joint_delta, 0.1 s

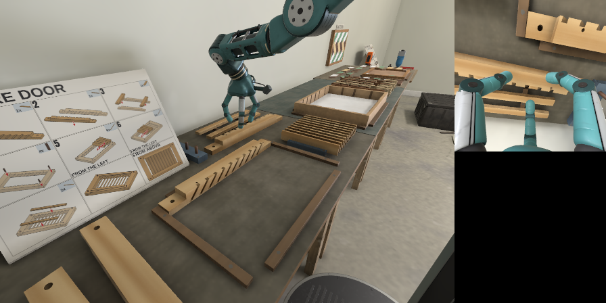R joints 5 40 40 -37 -93 -69, 554 -104 74, 2 1 -100, 39 92 2, 65, tips 0 -44 152, 34 20 152, -34 20 152. Torso joints 811. Base. Camera 134 512 357, 54 -69 -48, -80 -61 -2

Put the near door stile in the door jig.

R512482530478558406509t500498501i505503501m495503501 B500500500
